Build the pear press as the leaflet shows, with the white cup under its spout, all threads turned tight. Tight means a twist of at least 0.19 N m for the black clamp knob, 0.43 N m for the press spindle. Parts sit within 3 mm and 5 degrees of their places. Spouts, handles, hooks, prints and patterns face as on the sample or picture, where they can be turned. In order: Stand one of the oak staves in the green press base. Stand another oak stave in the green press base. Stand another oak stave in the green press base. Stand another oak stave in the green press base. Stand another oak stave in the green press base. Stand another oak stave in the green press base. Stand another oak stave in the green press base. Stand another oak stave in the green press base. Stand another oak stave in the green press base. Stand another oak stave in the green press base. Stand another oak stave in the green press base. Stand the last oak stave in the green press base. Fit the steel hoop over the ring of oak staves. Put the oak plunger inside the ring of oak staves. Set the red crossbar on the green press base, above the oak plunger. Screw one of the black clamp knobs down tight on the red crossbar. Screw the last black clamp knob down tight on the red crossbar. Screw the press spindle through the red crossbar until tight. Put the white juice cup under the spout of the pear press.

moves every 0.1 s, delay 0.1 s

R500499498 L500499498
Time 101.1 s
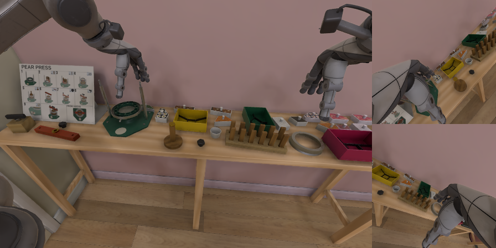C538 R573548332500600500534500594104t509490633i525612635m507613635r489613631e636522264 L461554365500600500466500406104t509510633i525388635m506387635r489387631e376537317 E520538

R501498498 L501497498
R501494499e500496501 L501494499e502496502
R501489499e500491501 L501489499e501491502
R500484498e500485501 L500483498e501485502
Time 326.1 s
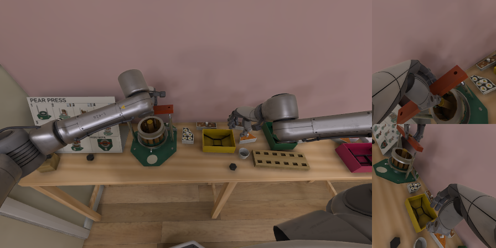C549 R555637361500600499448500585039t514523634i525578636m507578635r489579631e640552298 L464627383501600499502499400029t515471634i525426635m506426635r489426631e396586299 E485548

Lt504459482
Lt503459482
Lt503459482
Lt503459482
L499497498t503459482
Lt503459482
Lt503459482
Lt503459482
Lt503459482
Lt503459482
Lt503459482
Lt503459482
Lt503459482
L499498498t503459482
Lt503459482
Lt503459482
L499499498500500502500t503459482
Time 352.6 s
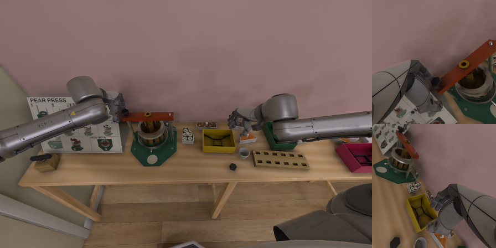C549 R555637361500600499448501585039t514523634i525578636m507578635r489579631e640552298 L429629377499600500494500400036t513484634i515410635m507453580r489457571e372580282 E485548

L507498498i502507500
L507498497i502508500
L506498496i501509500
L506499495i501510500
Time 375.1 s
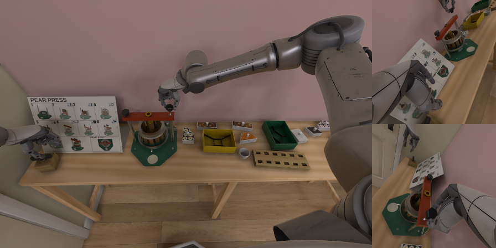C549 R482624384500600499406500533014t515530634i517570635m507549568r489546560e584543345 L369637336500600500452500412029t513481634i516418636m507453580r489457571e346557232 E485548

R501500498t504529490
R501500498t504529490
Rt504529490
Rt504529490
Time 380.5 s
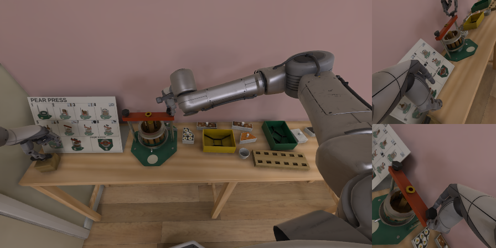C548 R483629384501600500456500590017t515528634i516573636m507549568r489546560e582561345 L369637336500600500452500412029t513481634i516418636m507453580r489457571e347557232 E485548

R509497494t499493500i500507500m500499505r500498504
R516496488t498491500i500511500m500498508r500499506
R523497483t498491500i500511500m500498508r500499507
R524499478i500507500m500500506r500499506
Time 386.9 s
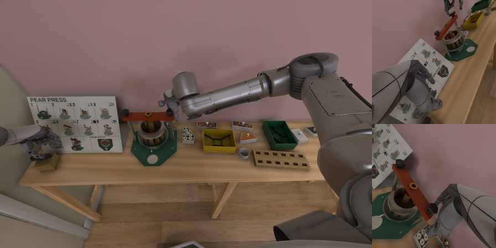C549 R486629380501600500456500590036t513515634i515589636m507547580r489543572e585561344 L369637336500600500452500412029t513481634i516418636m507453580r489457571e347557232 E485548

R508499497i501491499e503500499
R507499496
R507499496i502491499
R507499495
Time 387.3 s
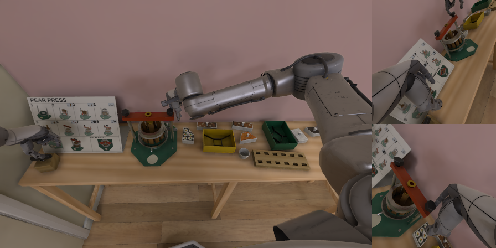C549 R488629380501600500457500590035t513516634i515587635m507547580r489543572e587561343 L369637336500600500452500412029t513481634i516418636m507453580r489457571e346557232 E485548

R506499494i502493500
R505499493
R504499493
R504499493500499500500i502497500
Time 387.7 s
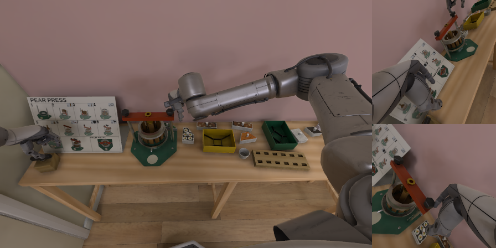C549 R490629378501600500457500590033t513516634i516583635m507547580r489543572e589561342 L369637336500600500452500412029t513481634i516418636m507453580r489457571e346557232 E485548

R503499492
R503500492i501500500
R502500492i501501500
R502499492
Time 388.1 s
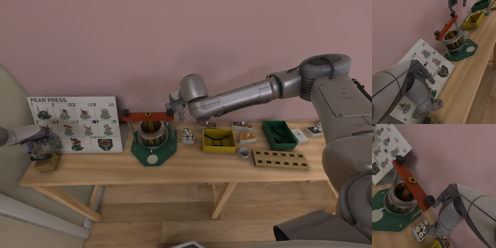C549 R492629377501600501456500590032t513516634i517581635m507547580r489543572e590561342 L369637336500600500452500412029t513481634i516418636m507453580r489457571e346557232 E485548

R501499493i500502501
R499499493
R499500493i500502500
R498500492
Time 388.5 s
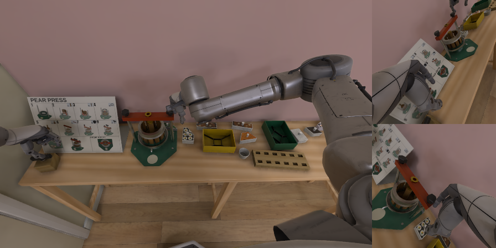C548 R492629374501600501456500590034t513516634i516584636m507547580r489543572e591562342 L369637336500600500452500412029t513481634i516418636m507453580r489457571e346557232 E485548

R498500493i501502500
R497499494i500503500
R496499495
R495499495
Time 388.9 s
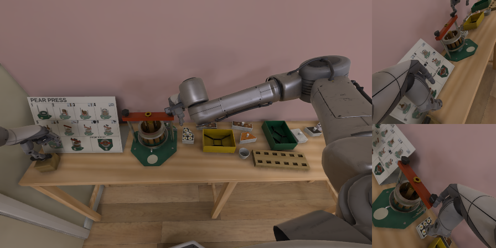C548 R491629372501600500456500590034t513516634i516584635m507547580r489543572e590562342 L369637336500600500452500412029t513481634i516418636m507453580r489457571e346557232 E485548

R495499496i501503500
R495499497i501504500
R495499498
R495500498i500505500
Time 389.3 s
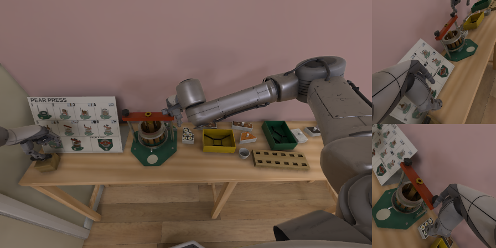C548 R489629370501600500456500590034t513516634i517584635m507547580r489543572e588563343 L369637336500600500452500412029t513481634i516418636m507453580r489457571e346557233 E485548

R495500499
R495500501
R495499502
R496499502i499505501
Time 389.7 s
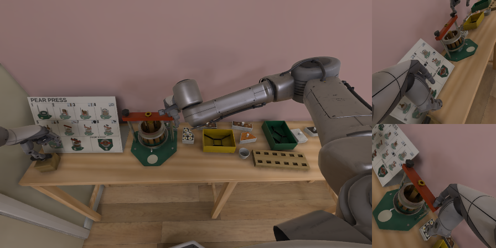C548 R486629370501600500456500590034t513516634i517585635m507547580r489543572e586564344 L369637336500600500452500412029t513481634i516418636m507453580r489457571e346557233 E485548

R496499503
R497499504i499506500
R497500505i499507500
R498500505e495498502
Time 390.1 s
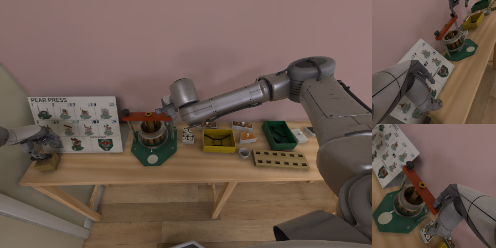C548 R484629371501600500456500590034t513516634i517585636m507547580r489543572e583564344 L369637336500600500452500412029t513481634i516418636m507453580r489457571e347557233 E485548

R499499506i499506500e495497502
R500499506e495497502
R501499506i498504499e497499501
R502499507i498503499
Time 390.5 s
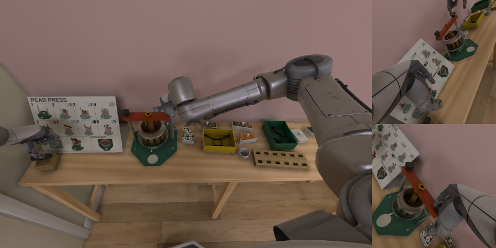C548 R482629373501600500455500590036t513515634i517588636m507547580r489543572e582563345 L369637336500600500452500412029t513481634i516418636m507453580r489457571e347557233 E485548

R503499507i498502499
R504499506
R505499506i498499500
R505499506i498497500
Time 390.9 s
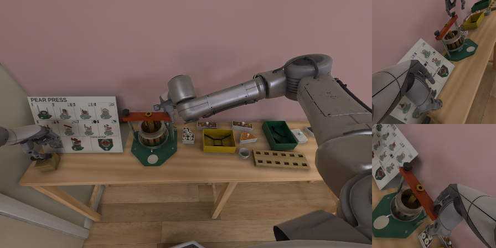C548 R482629376501600500455500589037t513515634i516591635m507547580r489543572e582562345 L369637336500600500452500412029t513481634i516418636m507453580r489457571e347557232 E485548

R505499506i498496500
R506499505i498496500
R508500504i499495500
R509500504i499495500
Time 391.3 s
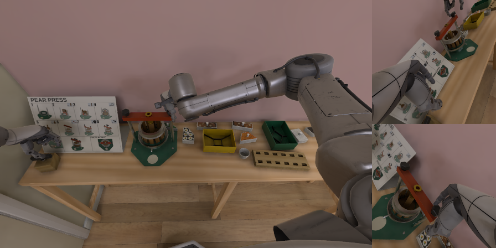C548 R483629378501600500455500589037t513515634i516590635m507547580r489543572e583562345 L369637336500600500452500412029t513481634i516418636m507453580r489457571e347557232 E485548

R509500504i499494500
R510500503i499493500
R510499501i499492500
R510499500
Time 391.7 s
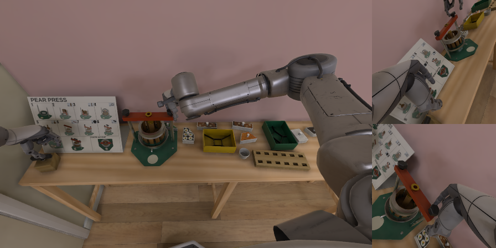C549 R485629379501600500455500589037t513515634i516590636m507547580r489543572e584562344 L369637336500600500452500412029t513481634i516418636m507453580r489457571e347557232 E485548

R502499499500500500500i499490499
Ri500489499
Ri500488499
hold
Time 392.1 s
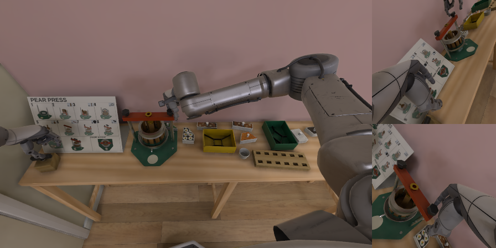C549 R485629379501600500455500589037t513515634i515589635m507547580r489543572e585562344 L369637336500600500452500412029t513481634i516418636m507453580r489457571e347557232 E485548

Ri501488499
Ri501488499
Ri501487499
hold
R502499499t500499500i501495500
R499500505t500502500i501499500
R496501510i501500500
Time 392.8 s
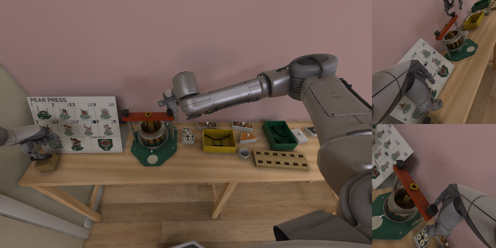C549 R485629380501600500455500589036t513515634i515588635m507547580r489543572e584562344 L369637336500600500452500412029t513481634i516418636m507453580r489457571e347557232 E485548

R497501508
R499500504t500502500
hold
Rt501502500
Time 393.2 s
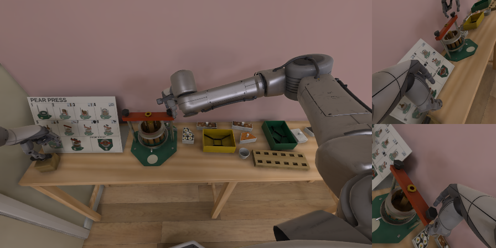C549 R483630383501600500455500589034t513518634i516588635m507547580r489543572e582563345 L369637336500600500452500412029t513481634i516418636m507453580r489457571e347557232 E485548

Rt501503500
hold
Rt501503500
hold
Rt501503500
Rt501503500
hold
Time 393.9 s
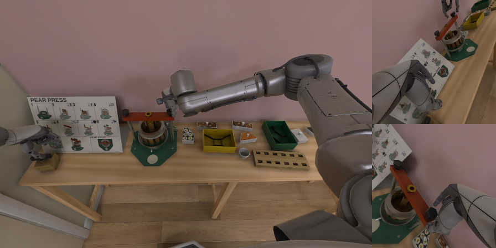C549 R483629383501600500455500589027t514525634i516588635m507547580r489543572e582563345 L369637336500600500452500412029t513481634i516418636m507453580r489457571e347557232 E485548

Rt501503500
Rt501503500
R502499499500502500500t501503500
R502499499500511500500t501503500
R501499499500519500500t501503500
R501500499500524500500t501503500e480507504
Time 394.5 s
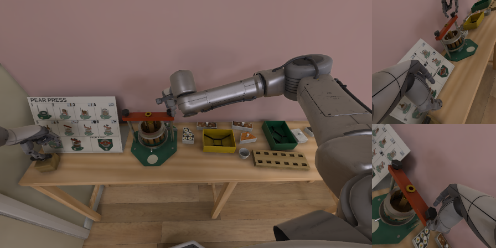C549 R483629383501600500464500593023t515528634i516588635m507547580r489543572e579564345 L369637336500600500452500412029t513481634i516418636m507453580r489457571e346557232 E485548

R501500499501525500500t501503500
R501499499501525500500t500499500i500499500
R501499499500525500500t501510497i501488499m500500499r500501498
R501499499500525500500t502525492i502474496m500500497r501500497e475506503
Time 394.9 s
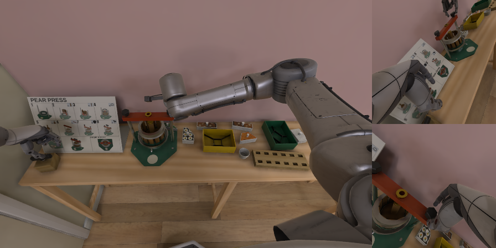C548 R483629383500600500498500600022t515528634i517587635m507547580r489543572e572567346 L369637336500600500452500412029t513481634i516418636m507453580r489457571e346557232 E485548

R500499499500524499500t504538484i504463489m500500496r500500497
R500498501501525499500t504538483i503471490r500500497
R499498501501525500500t505542481i504468487m500500497r500500497
R499498502501525500500t505541481i505469488m500500497r500500497e473505501
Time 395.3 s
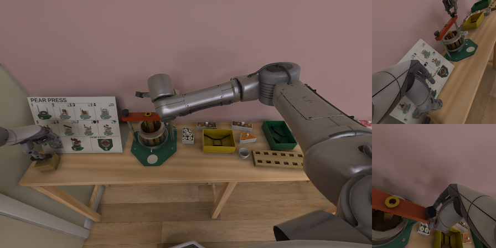C548 R483630383501600500532500595011t516532634i517573634m507547576r489543567e563571347 L369637336500600500452500412029t513481634i516418636m507453580r489457571e346557233 E485548

R500499502500525500500t505542481m500500497r500501497e474497502
R499499502500526500500t505542480m500500497r500501497e473488503
R500499502500526499500t506542480i505470488m500500497r500501497e471479504
R501499502501526499500t506543480m500500497r500501497e472477503
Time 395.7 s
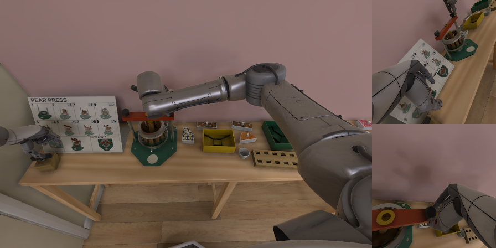C548 R483630383500600499558501581012t515532634i517572634m507547572r489544564e556569348 L369637337500600500452500412029t513481634i516418636m507453580r489457571e346557233 E485548

R501499502501526500500t505543480m500501497e472478502
R502499502500526500500t505542480r500501498e472479501
R502498502500524500500t505542480m500501499r500502499e473481500
R502498502500516500500t506542480m500501499r500501499
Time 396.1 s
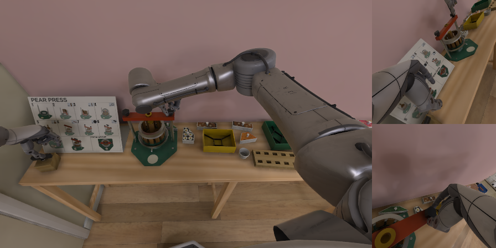C548 R483630382500600499582500557011t516533634i521572634m507548568r489545561e547560349 L369637337500600500452500412029t513481634i516418636m507453580r489457571e347557233 E485548

Rt506542480
Rt506541480
Rt506541480
Rt504531488i500477492 L500499500t500498500i500503500
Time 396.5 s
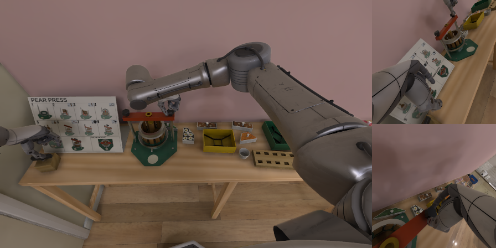C548 R483630382500600499589500546012t516533634i521572634m507549568r489547560e543557349 L369637336500600500452500412029t513481634i516418636m507453580r489457571e347557233 E485548

Rt501509498i499493499e494494500 L496502501500498500500t501495500i500506500
R503498502t500499500i500501500 L489507503500495500500i500505500
L479513506500491500500t500495499i500506499
Ri500501500 L471518509500486500500t501487497i502514497m500500497r500500498
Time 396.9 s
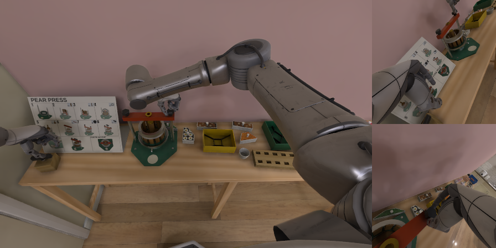C548 R483629383501600499589500546015t515529635i521573635m507549568r489547560e543555349 L366639337501600500456500410022t514476634i516423636m507453580r489457571e347559233 E485548

Rt500501499i500501500 L468519510500482500500t499500500i500501500m500500501r500500501
R502497500t500500499i500504500e495496500 L468519509500480501500i499496501m500500501r500500501
R502491500t499494499i499509501m500499504r500499504e495486500 L469518509501480501500
R503485499t498489499i497510501m500498507r500497507e495476500 L470518508501480501500
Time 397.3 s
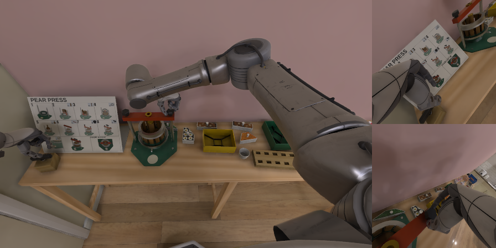C549 R483629383501600499589500545018t515528634i521575634m507549568r489547560e543554348 L354646341501600499476500403017t515473634i517426635m507453580r489457571e348563235 E485548

R506481497500498500500m500499509r500497507e499472500 L470518508501480501500i500499500
R511483494500495500500t499496500i497503500m500500507r500499506 L468518509501480501500
R523488489500490500500t500501501i498500500m500500505r500500504 L468520510501481501500
R533495485500485500500i499499500r500500503 L471520509500484501500
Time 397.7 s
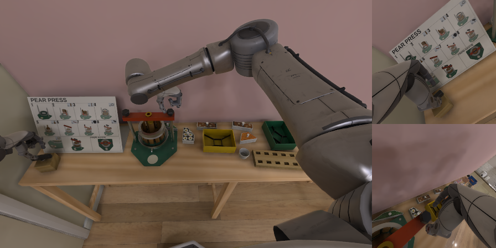C548 R485623382501600500588500548032t513518633i518585635m507547577r489543568e544544349 L341654345501600500504500400021t514476634i516424636m507453580r489457572e350571237 E485548

R538498483500481500500i499498500 L481517506500489502500
R536500483499480500500i500498500m500500501r500500501 L492511503501494502500
R532500484499480500500 L499507500501497501500
R530500485500480500500i500499500e539491494 L500503499
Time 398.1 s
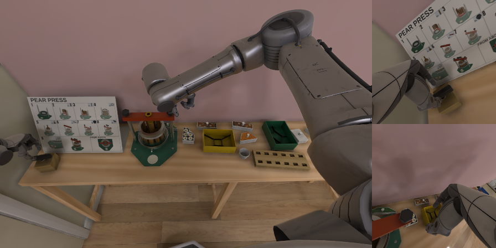C549 R500622375500600500571500570029t513520634i516583635m507547580r489543571e566540348 L332662348500600500520500402021t514476634i516424636m507453580r489457572e352579241 E485548

R529501487500480500500e540497493
R529502489500480500500e542502491
R529503490499480500500e543503489
R529504490499479500500
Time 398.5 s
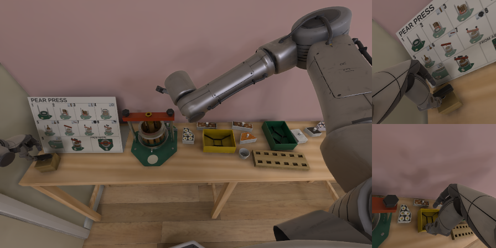C548 R511623370501600500548499588029t513520634i516582635m507547580r489543571e584539345 L331663348501600500521500402021t514476634i516424636m507453580r489457572e352580242 E485548

R527503490500479501500 L501498499
R527505490500480501500
R527505491500480501500
R528506492500480500500
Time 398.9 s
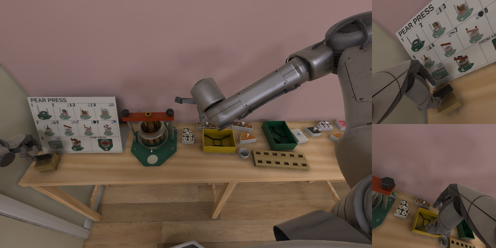C549 R520624367500600500524500597029t513520634i516582635m507547580r489543571e597539339 L331663348500600500521500402021t514476634i516424636m507453580r489457572e352579242 E485548

R529507493500480500500
R529508493500480501500e537496473
R530509493500479501500
R530509494500479501500
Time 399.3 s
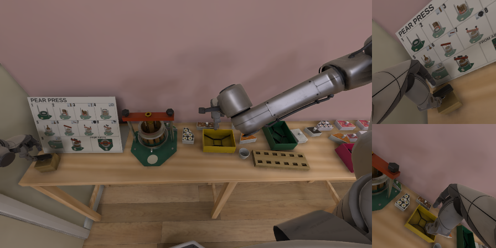C548 R533628364500600500492500600029t513520634i516582635m507547580r489543571e617538326 L331663348500600500521500402021t514476634i516424636m507453580r489457572e352579242 E485548

R532510494500480501500
R534512494500480501500
R537514495499481500500
R537514495499483500500
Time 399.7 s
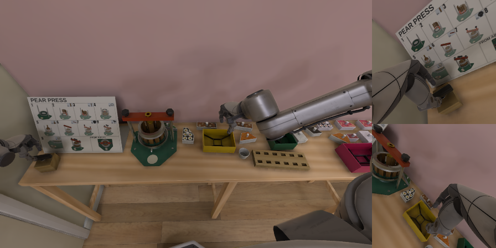C548 R543632362500600501467499594029t513520634i516582635m507547580r489543571e627537316 L331663348500600500521500402021t514476634i516424636m507453580r489457572e352579242 E485548

R529511496500487501500
R520508497500492501500
R510503498
hold
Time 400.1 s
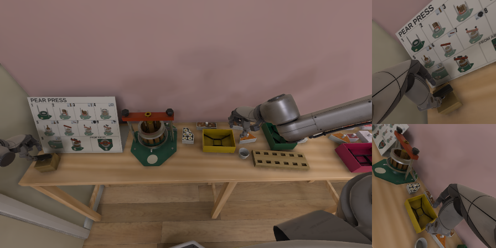C548 R555636361500600500449500586029t513520634i516582635m507547580r489543571e634537306 L331663348500600500521500402021t514476634i516424636m507453580r489457572e351579242 E485548

hold
hold
R500500499
hold
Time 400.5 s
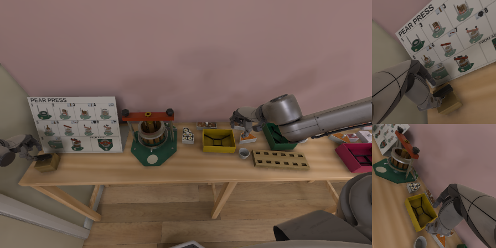C548 R556637361500600500449500586029t513520634i516582635m507547580r489543571e635536305 L331663348500600500521500402021t514476634i516424636m507453580r489457572e352579242 E485548

L502498499
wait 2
Lt500499500i500501500
L500502498t501496500i500504500
L500506497500501500500t501495500i500505500
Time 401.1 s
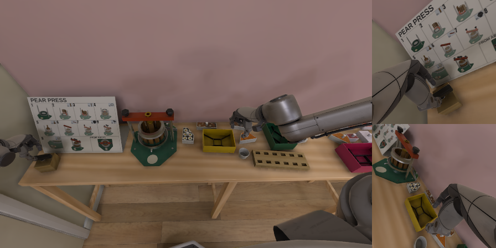C548 R556637361500600500449500586029t513520634i516582635m507547580r489543571e635537305 L331663348500600500521500402020t514475634i517424636m507453580r489457572e352580242 E485548

L500510497t501495500i500505500
L500512498t501496500i500505500
L500512499t501496500i500505500
L501508499i500506500
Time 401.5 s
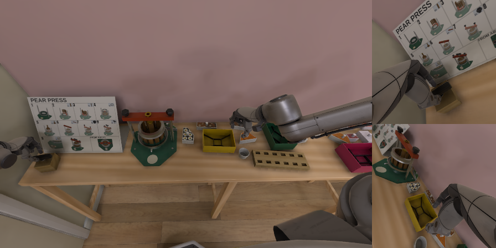C548 R556637361500600500449500586029t513520634i516582635m507547580r489543571e635537305 L331667348500600500520500402011t515469634i517430636m507453580r489457572e353582243 E485548

L501503499500500501500t500497500i500506500
L501500499t501496500i500501499
Lt500499500
Lt501489497i502514496m500500499r500500498
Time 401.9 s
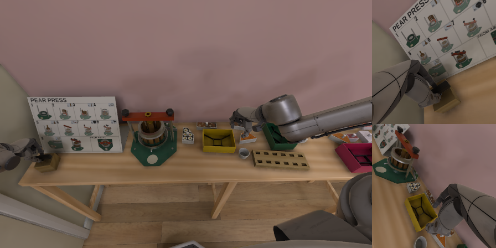C548 R556637361500600500449500586029t513520634i516582635m507547580r489543571e635536305 L331669348500600500520500402007t516467634i517435636m507453580r489457572e353583243 E485548

Lt502477491i505527490m500500496r500500497
Lt504468485i507535483r500500497
L501498499t504467485i507532483m500500497r500500497
L501492499t504467485i507532483m500500497r500500497
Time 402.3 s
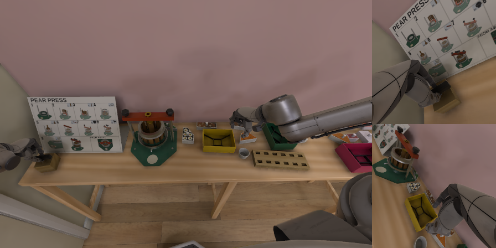C548 R556637361500600500449500586029t513520634i516582635m507547580r489543571e635536305 L331669348500600500520500402004t516465634i517438635m507453577r489457569e353583243 E485548

L500485499t504467486m500500497r500500497
L500477499t504467486m500500497r500500497
L501472498t504467485m500500497r500499497
L502470499t504467485m500500497r500499497
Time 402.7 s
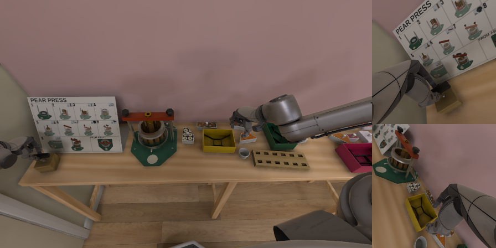C548 R556637361500600500449500586029t513520634i516582635m507547580r489543571e635536305 L331664348499600500520500402004t516465634i517438635m507453574r489457565e352580242 E485548

L502471499t504467485m500500497r500499497
L510473500500501499500t504467485m500500497r500499498e495482500
L520474501t504467485m500499497e496485498
L533470502500502500500t504467485r500498499
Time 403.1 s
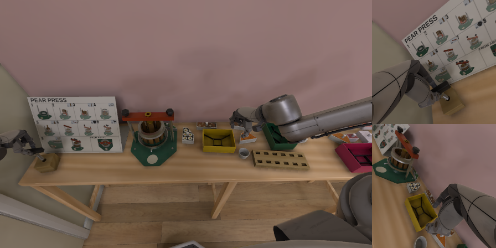C548 R556637361500600500449500586029t513520634i516582635m507547580r489543571e635536305 L333652348500600500519500402004t516465634i517438635m507452569r489455561e349571239 E485548

L543467502499502500500t504467486
R501499499 L548464502500503500500t504467486
L550465503500503500500t504467485
L550465503500504500500t504467485
